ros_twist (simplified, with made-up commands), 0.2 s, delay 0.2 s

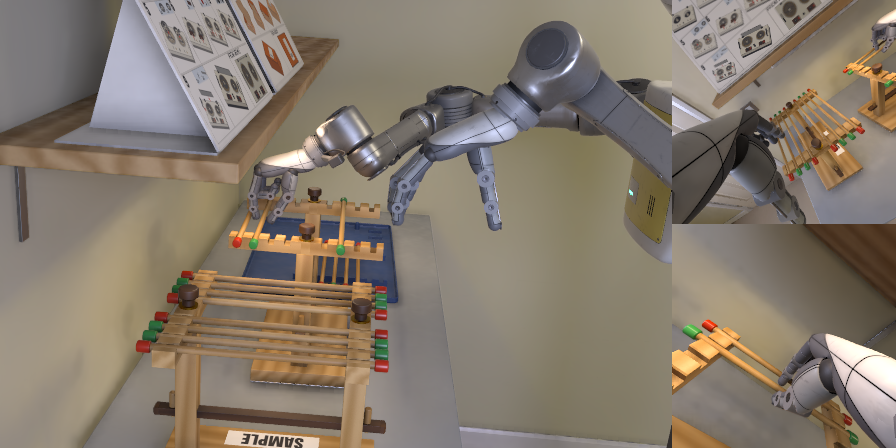R 823 -59 283, 21 0 -98, 98 3 21, 3, tips 16 37 135, 18 66 136, 7 47 72, -11 44 64. L 519 431 461, 0 0 -100, -100 0 0, 104, tips 9 10 133, 25 -112 135, 6 -113 135, -11 -113 131. Base. Camera 616 1404 755, 4 -95 -31, -100 -7 6

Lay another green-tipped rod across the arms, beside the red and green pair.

right_twist: {linear: {x: -0.005, y: 0.002, z: 0.019}, angular: {x: 0.00, y: 0.00, z: 0.00}}
right_gripper: {position: 0.005}
right_thumb: {thumb_x: 0.000, thumb_y: 0.000, thumb_z: 0.000}
right_index: {index_x: -0.005, index_y: -0.005, index_z: 0.000}
right_middle: {middle_x: 0.000, middle_y: 0.000, middle_z: 0.000}
right_ring: {ring_x: 0.000, ring_y: -0.001, ring_z: 0.011}
left_twist: {linear: {x: 0.000, y: 0.000, z: 0.000}, angular: {x: 0.00, y: 0.00, z: 0.00}}
left_gripper: {position: 0.104}
left_thumb: {thumb_x: 0.000, thumb_y: 0.000, thumb_z: 0.000}
left_index: {index_x: 0.000, index_y: 0.000, index_z: 0.000}
left_middle: {middle_x: 0.000, middle_y: 0.000, middle_z: 0.000}
left_ring: {ring_x: 0.000, ring_y: 0.000, ring_z: 0.000}
cmd_vel: {linear: {x: 0.000, y: 0.000}, angular: {z: 0.00}}
